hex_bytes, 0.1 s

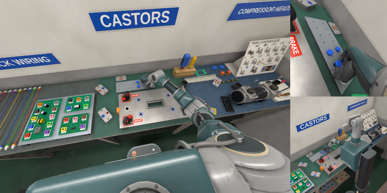R 1 689 509, -2 100 2, -70 -3 71, 11, tips 17 28 106, 18 65 108, 6 44 69, -10 41 61, -21 40 55. Base. Head -10 60. Camera 717, 1 87 49, 100 -1 0

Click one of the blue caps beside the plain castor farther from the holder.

8017827648007FD80EE68800800800800800800800800800800800800800800800800800800800800
